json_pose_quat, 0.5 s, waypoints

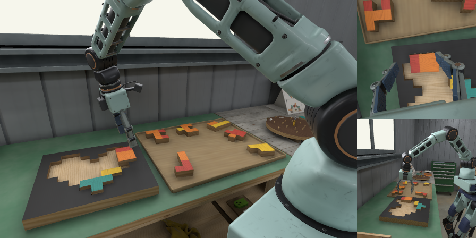R 600 74 103, 3 -23 -97, -99 12 -6, 96. Camera -15 362 438, 70 -60 -37, -64 -77 3
{"arm": {"position": [0.600, 0.074, 0.103], "rotation": [0.065, 0.655, -0.747, 0.096], "gripper": 0.096}}

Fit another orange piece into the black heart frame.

{"arm": {"position": [0.650, -0.020, 0.115], "rotation": [-0.030, 0.860, -0.484, 0.155], "gripper": 0.105}}
